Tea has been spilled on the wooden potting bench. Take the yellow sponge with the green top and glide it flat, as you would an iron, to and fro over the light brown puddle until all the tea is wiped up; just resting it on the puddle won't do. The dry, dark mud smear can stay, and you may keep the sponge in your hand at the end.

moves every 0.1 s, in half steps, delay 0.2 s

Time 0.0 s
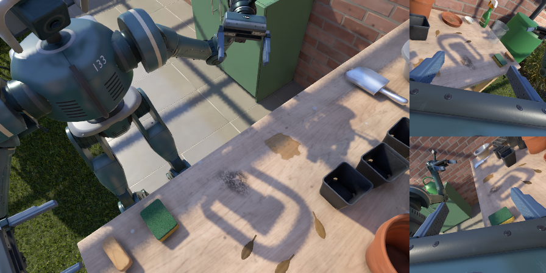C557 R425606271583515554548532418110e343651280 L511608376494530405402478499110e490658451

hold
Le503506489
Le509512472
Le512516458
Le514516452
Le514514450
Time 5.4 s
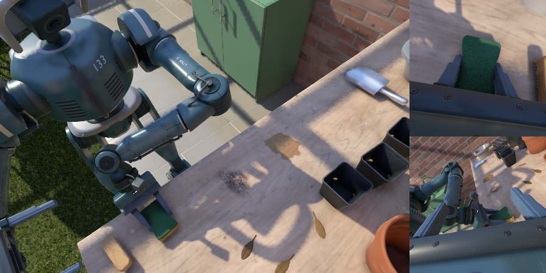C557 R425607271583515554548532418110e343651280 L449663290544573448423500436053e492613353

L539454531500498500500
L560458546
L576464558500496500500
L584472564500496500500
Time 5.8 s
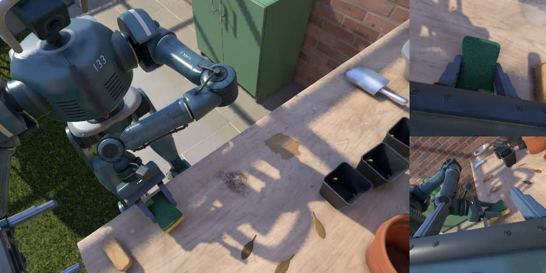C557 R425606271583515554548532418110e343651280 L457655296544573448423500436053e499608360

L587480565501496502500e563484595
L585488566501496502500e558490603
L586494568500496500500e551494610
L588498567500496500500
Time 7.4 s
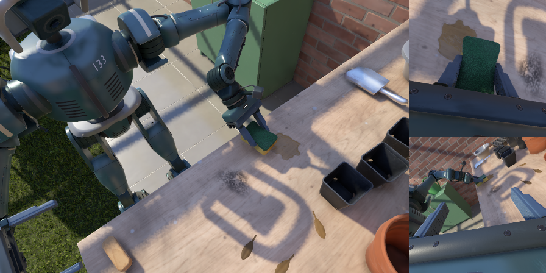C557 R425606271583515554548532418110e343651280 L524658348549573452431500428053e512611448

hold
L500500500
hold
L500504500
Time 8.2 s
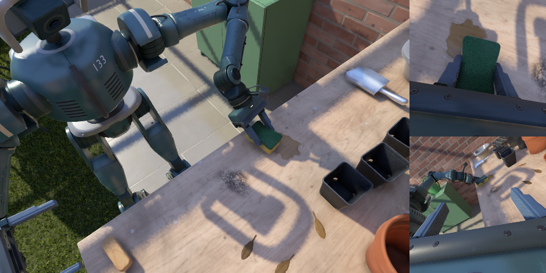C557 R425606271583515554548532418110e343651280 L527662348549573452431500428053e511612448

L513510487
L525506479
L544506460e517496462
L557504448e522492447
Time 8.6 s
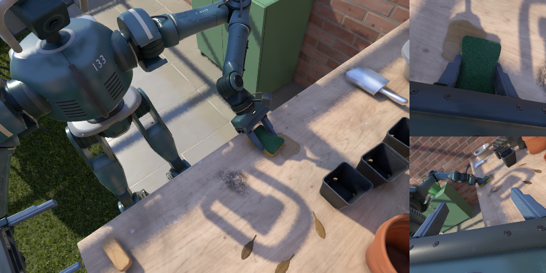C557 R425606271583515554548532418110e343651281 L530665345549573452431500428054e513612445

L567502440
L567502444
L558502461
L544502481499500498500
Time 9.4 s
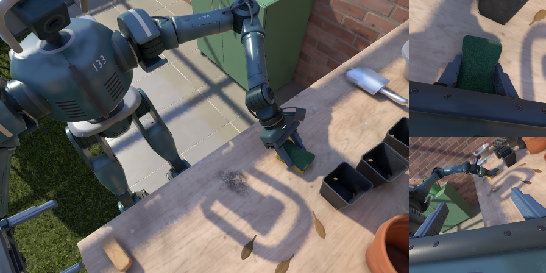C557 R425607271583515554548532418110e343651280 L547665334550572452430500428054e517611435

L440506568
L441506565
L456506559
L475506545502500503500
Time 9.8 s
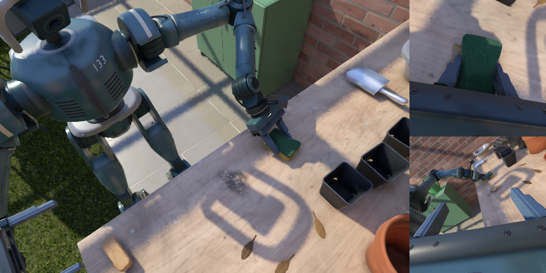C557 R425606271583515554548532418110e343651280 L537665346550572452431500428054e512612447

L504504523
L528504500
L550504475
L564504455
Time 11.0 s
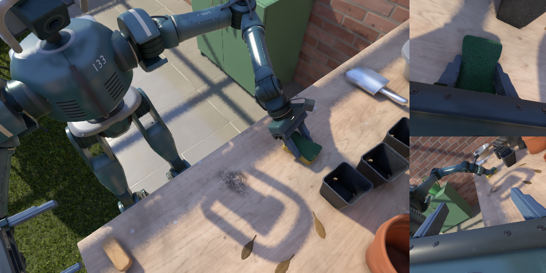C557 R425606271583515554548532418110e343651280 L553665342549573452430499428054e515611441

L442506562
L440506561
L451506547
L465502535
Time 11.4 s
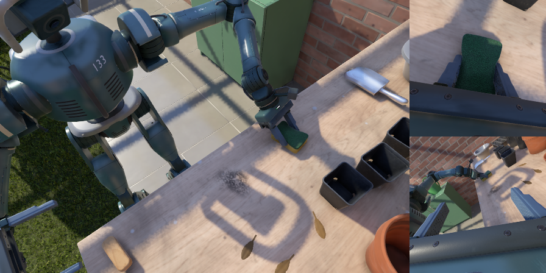C557 R425606271583515554548532418110e343651280 L544665352550572452431500428054e509611453

L480484526
L497464523
L524442530
L548434539
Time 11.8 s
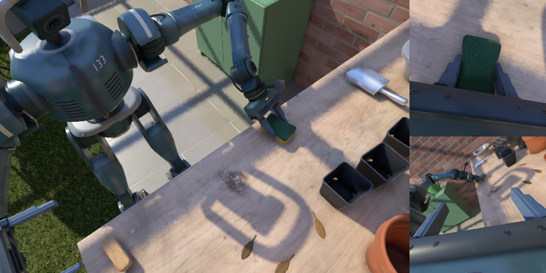C557 R425607271583515554548532418110e343651280 L539661358550573452431500428053e505611459

L565444543e477506525
L566460540e484506516
L555474530e491506508
L539484519500498500500
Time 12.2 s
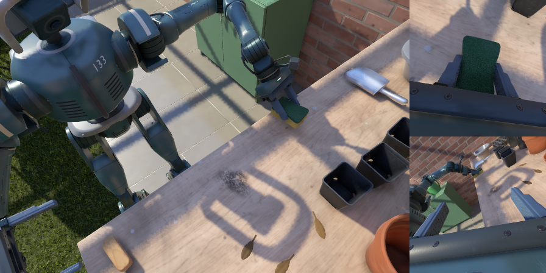C557 R425607271583515554548532418110e343651280 L551650367549573453430500428053e500612465

L519494509
L506498503
L501500502500500500497
L500500500500500500496
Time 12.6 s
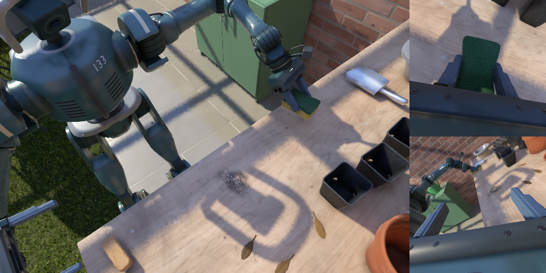C557 R425606271583515554548532418110e343651280 L556648369549573453431500428053e500612465

L500500500500500500508
hold
hold
hold
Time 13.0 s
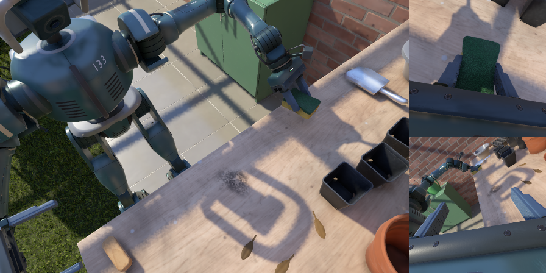C557 R425606271583515554548532418110e343651280 L556648369549573453431500428053e500612465

hold
hold
hold
hold
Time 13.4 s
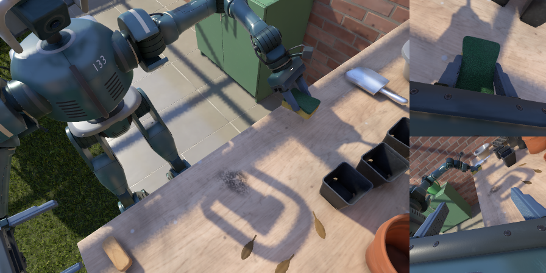C557 R425606271583515554548532418110e343651280 L556648369549573453431500428053e500612465

hold
hold
hold
hold
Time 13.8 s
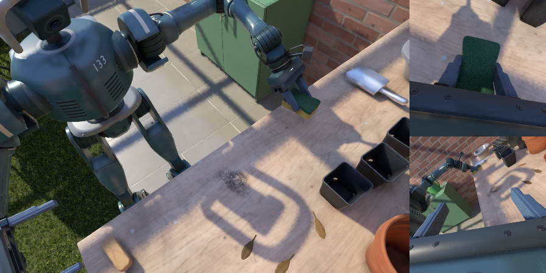C557 R425606271583515554548532418110e343651280 L556648369549573453431500428053e500612465

hold
hold
hold
hold
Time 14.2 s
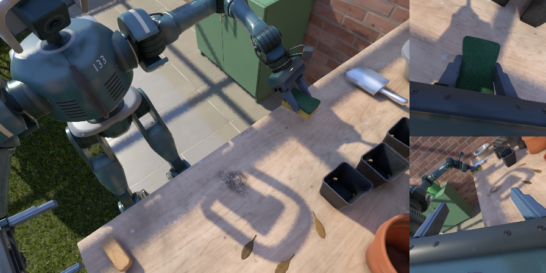C557 R425606271583515554548532418110e343651280 L556648369549573453431500428053e500612465

hold
hold
hold
hold
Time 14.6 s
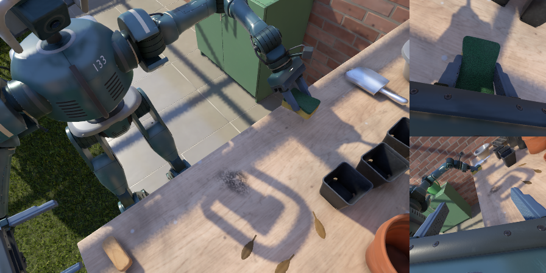C557 R425606271583515554548532418110e343651280 L556648369549573453431500428053e500612465

done
